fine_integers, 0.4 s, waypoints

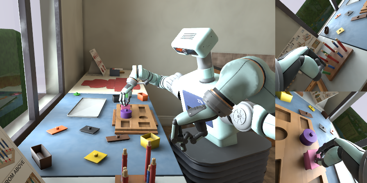R 361 -355 867, 2 1 -100, 92 39 2, 10, tips 12 28 104, 20 51 106, 5 50 105. L 476 353 1001, 0 0 -100, -87 49 0, 0, tips 18 -37 68, 14 -41 105, 5 -37 63. Base. Camera 754 699 1247, -39 -88 -26, -92 39 5
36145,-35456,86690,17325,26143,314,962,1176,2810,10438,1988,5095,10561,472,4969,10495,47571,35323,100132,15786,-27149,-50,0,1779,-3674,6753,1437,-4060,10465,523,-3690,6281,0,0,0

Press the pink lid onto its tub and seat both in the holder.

36149,-35474,86671,17326,26135,199,1695,1162,2379,10462,2008,5413,10573,473,5367,10494,47545,35309,100150,15785,-27147,-47,0,1776,-3683,6755,1357,-4128,10432,521,-3689,6272,-4,-4,-3
